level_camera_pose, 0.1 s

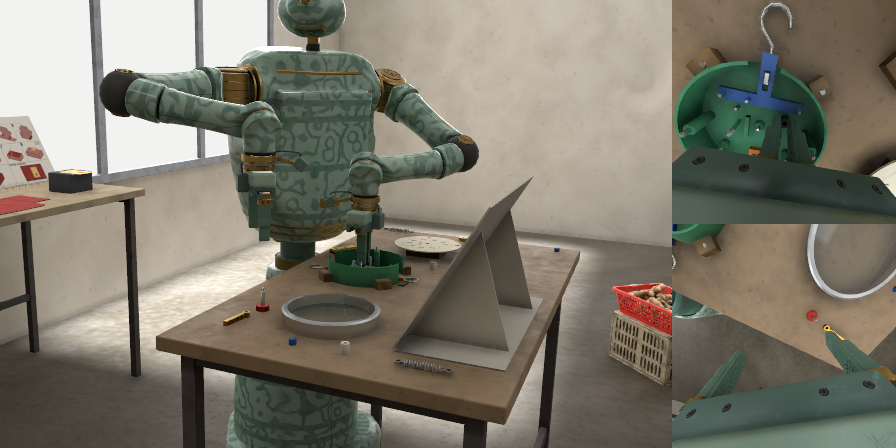R -151 306 1398, -1 100 1, 28 1 -96, 110. L 74 424 1625, 0 100 1, 41 -1 91, 11. Base. Camera 458, 0 21 98, 100 -2 0
R462576599499600501528501404110 L519606656500600501541499591011 B500500500

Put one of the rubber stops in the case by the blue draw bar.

L518607656500600501541499591010
